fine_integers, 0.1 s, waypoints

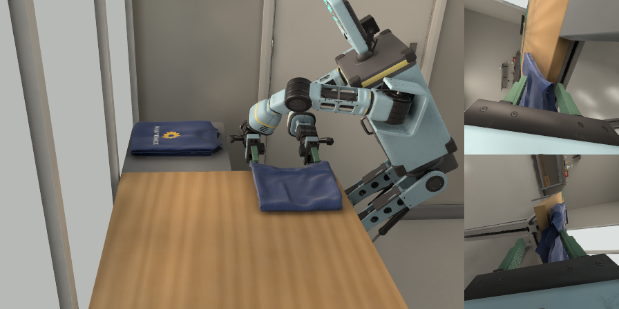R 323 220 -11, -8 96 -26, -2 26 97, 70. L 555 266 13, -8 96 -25, 2 -25 -97, 57. Base. Camera 633 1889 874, 0 -89 -45, -100 -2 3
32314,22037,-1139,937,-24469,-18807,7002,55519,26616,1256,-18267,-733,587,5739,0,0,0

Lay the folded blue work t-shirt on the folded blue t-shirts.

32315,22036,-1130,1003,-24488,-18742,7002,55593,26529,1352,-18318,-767,608,4039,0,12,-6
